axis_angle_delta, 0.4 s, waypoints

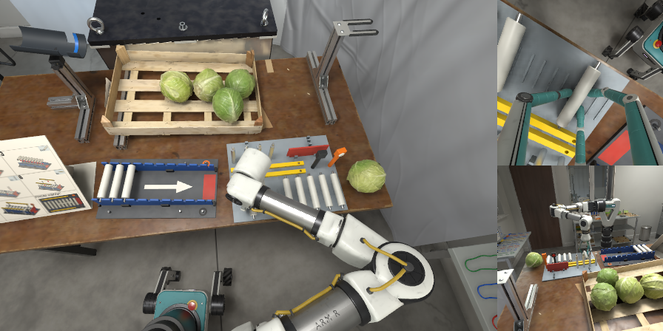R 477 -286 23, 0 0 -100, -15 99 0, 30, tips 0 -23 200, 18 11 200, -18 11 200. Base. Camera 227 -263 868, 41 -2 -91, 3 -100 3

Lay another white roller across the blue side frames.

position: 0.1 0.0 0.0; rotation: -0.44 -0.75 0.49 0.2; gripper: 0.9; thumb: 0.0 0.8 -0.3; index: -0.9 -0.6 -0.4; middle: 0.9 -0.6 -0.4
base: 0.0 0.0 0.0
